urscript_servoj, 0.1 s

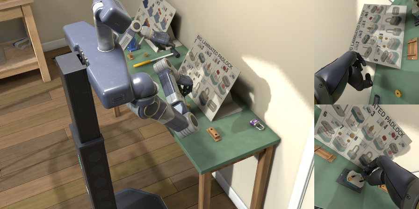R joints -13 43 -59 94 1 -104 70, 416 101 130, 1 1 -100, 100 -2 1, 0, tips 14 43 123, 25 48 124, 6 52 124, -10 41 64, -21 40 58. L joints 81 39 -47 93 72 -76 -75, 495 426 184, 49 13 -86, -64 73 -25, 14, tips 17 -26 106, 17 -68 108, 7 -43 74, -10 -40 66, -22 -39 59. Torso joints 660. Base. Camera -298 -1254 1346, 30 71 -64, 90 -42 -5
servoj([-0.2252, 0.7440, -1.0332, 1.6412, 0.0179, -1.8140, 1.2257]) # right
rq_move(255) # right
set_thumb([0.014, 0.043, 0.123]) # right
set_index([0.025, 0.048, 0.124]) # right
set_middle([0.006, 0.052, 0.124]) # right
set_ring([-0.010, 0.041, 0.064]) # right
set_little([-0.021, 0.040, 0.058]) # right
servoj([1.4199, 0.6739, -0.8199, 1.6148, 1.2618, -1.3274, -1.3118]) # left
rq_move(217) # left
set_thumb([0.017, -0.026, 0.106]) # left
set_index([0.017, -0.068, 0.108]) # left
set_middle([0.007, -0.043, 0.074]) # left
set_ring([-0.010, -0.040, 0.066]) # left
set_little([-0.022, -0.039, 0.059]) # left
set_torso([0.660])
set_base([0.000, 0.000, 0.0000])

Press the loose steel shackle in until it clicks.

servoj([-0.2225, 0.7317, -1.0401, 1.6260, 0.0132, -1.7954, 1.2281]) # right
set_thumb([0.015, 0.049, 0.121]) # right
set_index([0.023, 0.044, 0.123]) # right
set_middle([0.006, 0.049, 0.123]) # right
set_ring([-0.010, 0.041, 0.061]) # right
set_little([-0.020, 0.039, 0.056]) # right
servoj([1.4160, 0.6768, -0.8196, 1.6094, 1.2622, -1.3253, -1.3116]) # left
rq_move(216) # left
set_middle([0.007, -0.044, 0.073]) # left
set_little([-0.021, -0.040, 0.059]) # left
